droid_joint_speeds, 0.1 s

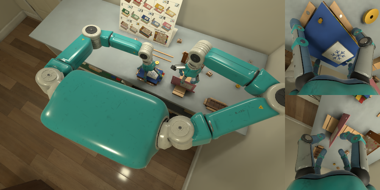R joints 86 74 -73 128 100 -85 95, 359 -251 170, -1 0 -100, 92 -39 -1, 52, tips 0 -33 123, 33 0 123, 0 33 123, -33 0 123. L joints 80 20 -79 93 -100 78 82, 391 -24 28, -2 -10 -99, 100 -9 -1, 115, tips 0 65 123, 88 0 115, 0 -64 123, -82 0 118. Torso joints 409. Base. Camera -28 -199 845, 29 19 -94, 38 -92 -6

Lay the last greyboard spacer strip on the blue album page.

[0.00, 0.00, 0.00, 0.00, 0.00, 0.00, 0.00, 0.59, 0.000, 0.000, 0.000, 0.000, 0.000, 0.000, 0.000, 0.000, 0.000, 0.000, 0.000, 0.000, 0.00, 0.00, 0.00, 0.00, 0.00, 0.00, 0.00, 0.07, 0.000, 0.000, 0.000, 0.010, 0.000, -0.003, 0.000, 0.000, 0.000, -0.017, 0.000, -0.011, 0.000, 0.000, 0.000, 0.00]
